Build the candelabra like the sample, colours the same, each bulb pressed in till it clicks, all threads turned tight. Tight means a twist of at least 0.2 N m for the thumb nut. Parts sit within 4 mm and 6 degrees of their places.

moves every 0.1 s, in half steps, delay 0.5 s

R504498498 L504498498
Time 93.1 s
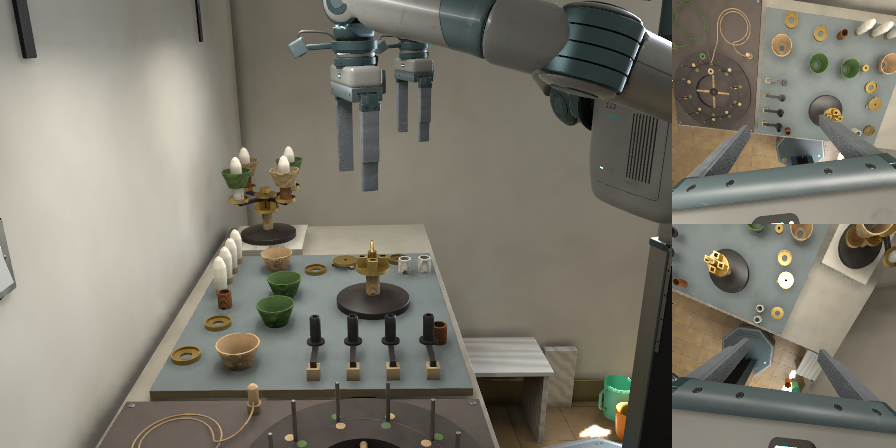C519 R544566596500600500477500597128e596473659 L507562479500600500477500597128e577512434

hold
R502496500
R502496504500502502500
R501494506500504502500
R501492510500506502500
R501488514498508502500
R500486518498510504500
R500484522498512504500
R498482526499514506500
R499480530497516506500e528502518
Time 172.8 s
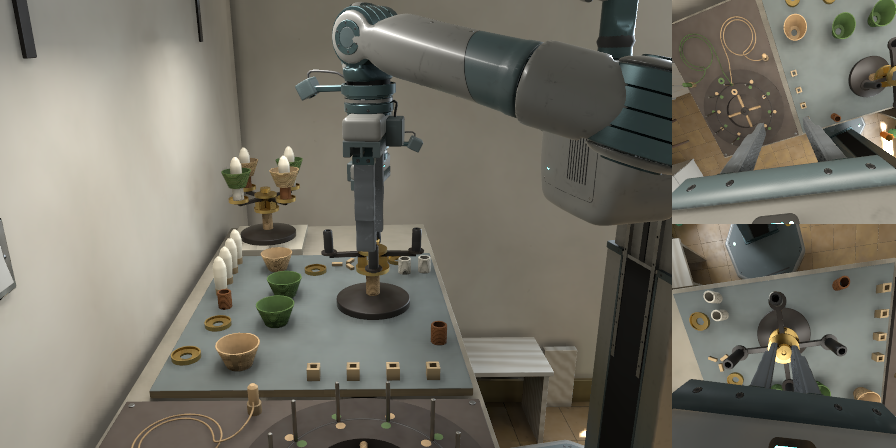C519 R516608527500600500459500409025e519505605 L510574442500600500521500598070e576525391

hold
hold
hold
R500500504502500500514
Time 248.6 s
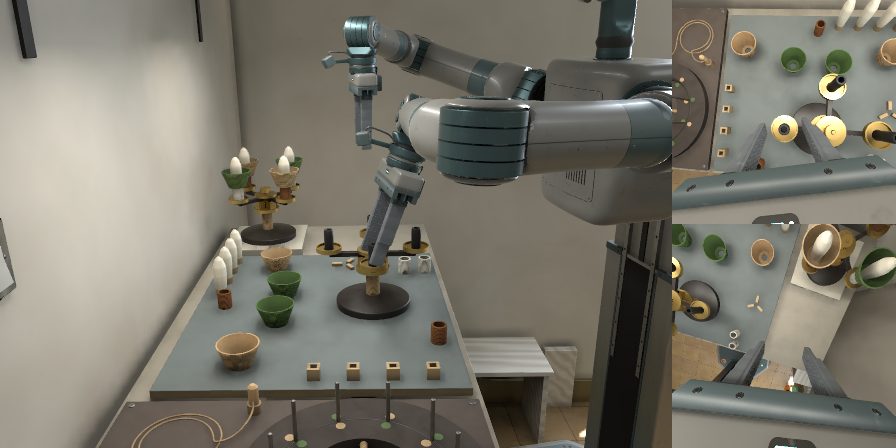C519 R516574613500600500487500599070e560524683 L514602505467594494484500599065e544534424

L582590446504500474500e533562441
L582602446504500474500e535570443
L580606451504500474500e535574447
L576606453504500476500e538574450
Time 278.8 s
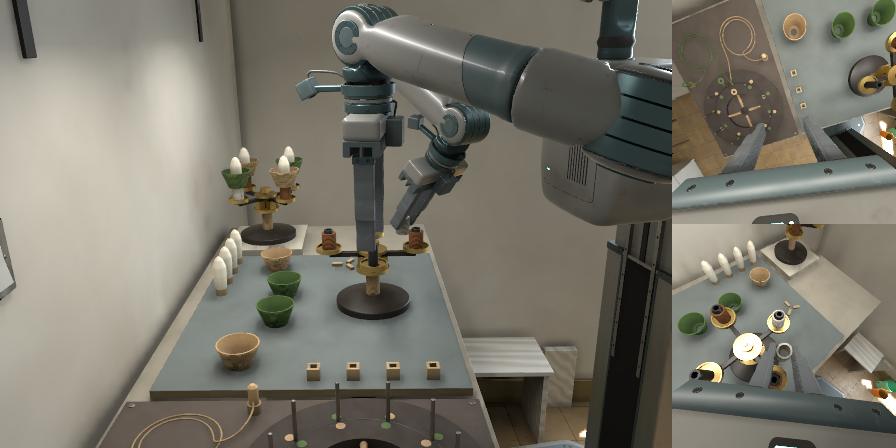C519 R530599536464582545577499564028e520506574 L510574442500600500521500598070e575527392

R471522446
R483532471
R495526488
R500516498498498500500
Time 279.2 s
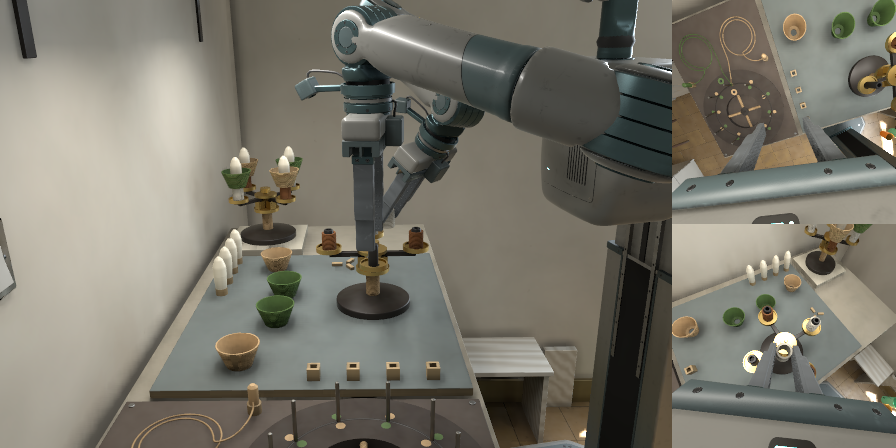C519 R520590518458582538566499575028e524502567 L510574442500600500521500598070e575527392

R502506500498498500500
hold
hold
hold
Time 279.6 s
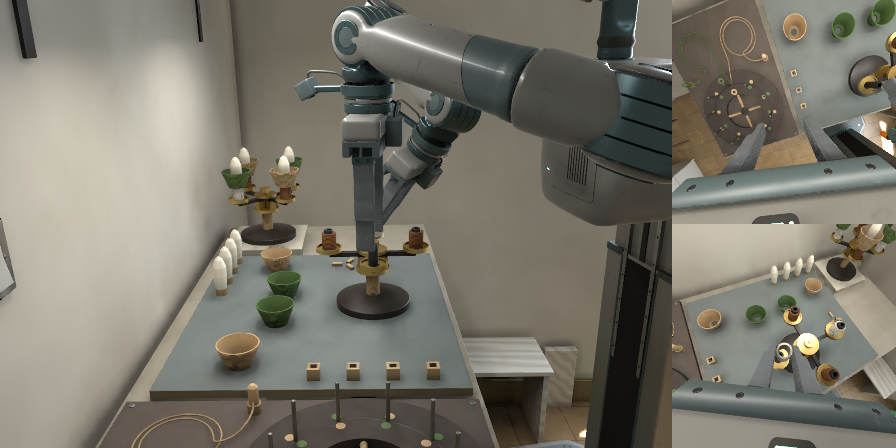C519 R514591507454582535559499580028e525505560 L510574442500600500521500598070e575527392

R500504504
R500512504
R500524504
R502534504
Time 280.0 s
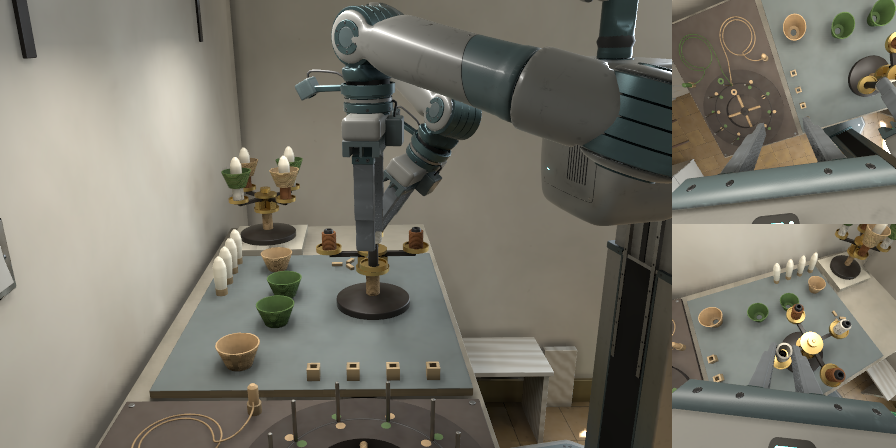C519 R514593506454582534558500581028e524507560 L510574442500600500521500598070e575527392

R502544502
R502552502
R502546502
R502534502
hold
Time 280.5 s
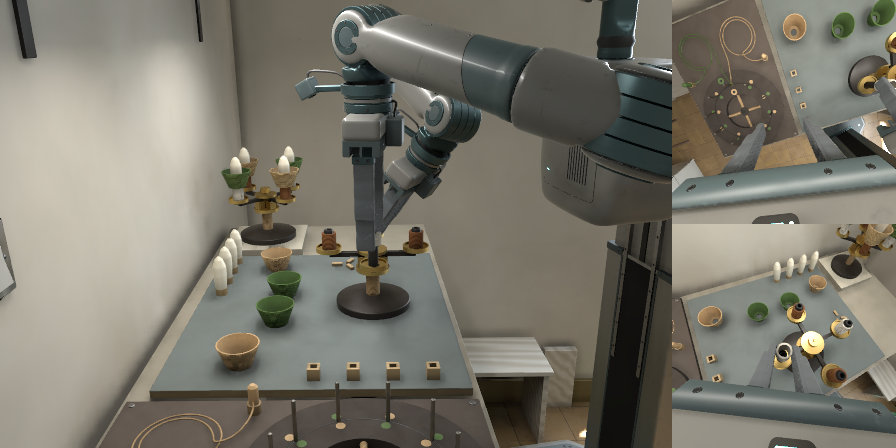C519 R514595506454582534558500581028e524508560 L510574442500600500521500598070e575527392

R502508504
hold
hold
R502500504500500500513
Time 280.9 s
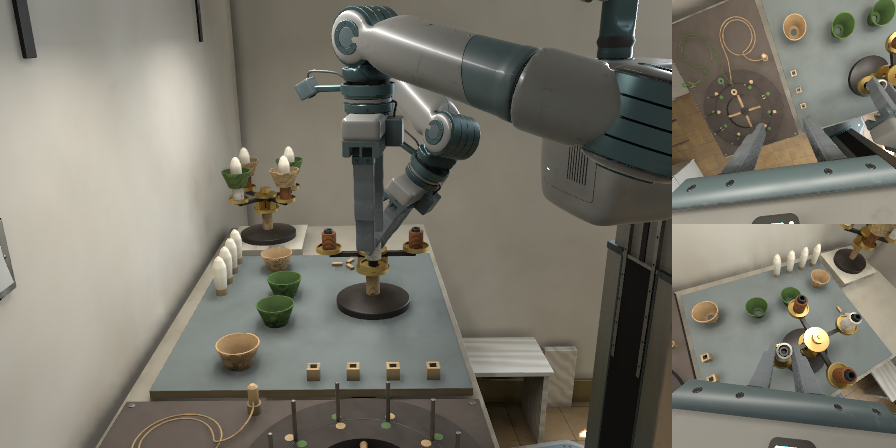C519 R514602506454582534558500581028e523512558 L510574442500600500521500598070e575527392

hold
hold
hold
R502486502
